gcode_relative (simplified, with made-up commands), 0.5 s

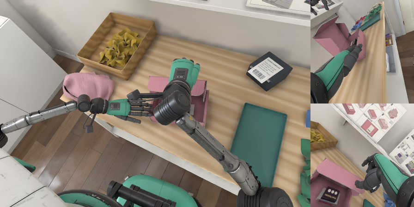R 527 -86 277, 38 5 -92, 91 12 39, 35, tips 15 14 125, 15 84 126, 6 43 74, -10 40 66, -21 39 59. L 423 127 32, 10 -21 -97, -36 91 -23, 31, tips 55 -104 75, 27 -145 95, 4 -154 101, -17 -147 95, -39 -123 85. Base. Camera 214 -214 776, 36 32 -88, 34 -92 -19

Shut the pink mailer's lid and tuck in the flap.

T1 G91 G1 X9.7 Y2.9 Z-25.3 A0.0 B0.0 C0.0 S30.9
T1 M100 (thumb) 0.0 1.1 -0.1
T1 M100 (index) 0.1 -3.0 -0.2
T1 M100 (middle) -0.8 0.0 0.2
T1 M100 (ring) -0.4 0.0 -0.5
T1 M100 (little) -0.3 -0.5 0.2
T2 G91 G1 X0.0 Y0.0 Z0.0 A0.0 B0.0 C0.0 S27.4
T2 M100 (index) -0.6 1.8 1.7
T2 M100 (middle) 0.0 1.6 1.9
T2 M100 (ring) -0.2 0.6 1.0
